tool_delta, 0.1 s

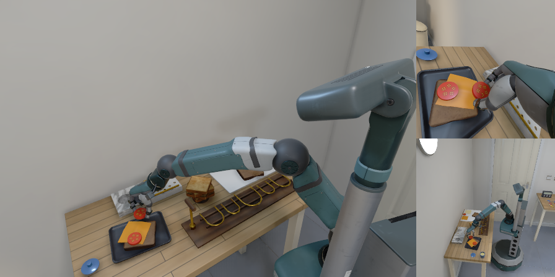R -268 659 633, -10 98 -16, -88 -1 48, 28, tips 15 18 125, 15 77 125, 6 43 71. Camera 731, -2 50 86, 100 4 0

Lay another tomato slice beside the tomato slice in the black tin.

R515499507501500497497t500502500i500498500m500500500
